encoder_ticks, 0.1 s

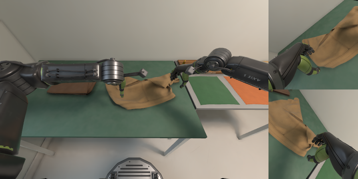R joints 94 62 -95 107 -101 54 -159, 515 -243 908, -1 -1 -100, 89 45 -1, 54, tips 15 14 124, 21 83 126, 4 84 125, -13 83 122, -28 86 109. L joints 90 30 -89 119 54 -94 94, 458 63 914, 1 0 -100, -99 -11 -1, 63, tips 15 -7 124, 21 -86 125, 4 -86 125, -13 -87 122, -28 -88 109. Torso joints 343. Base. Head 0 48. Camera 101 -1 1310, 67 0 -75, 0 -100 0
3120,2759,972,3262,896,2664,244,54,15,14,124,21,83,126,4,84,125,-13,83,122,-28,86,109,3076,2386,1039,3401,2658,974,3113,63,15,-7,124,21,-86,125,4,-86,125,-13,-87,122,-28,-88,109,343,0,0,2048,2047,2595

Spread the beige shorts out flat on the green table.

3100,2736,965,3252,861,2645,277,56,15,11,124,21,82,126,4,82,125,-13,83,122,-28,86,109,3056,2363,1026,3377,2634,981,3124,63,15,-8,124,21,-86,125,4,-86,125,-13,-87,121,-28,-88,109,343,0,0,2048,2048,2595
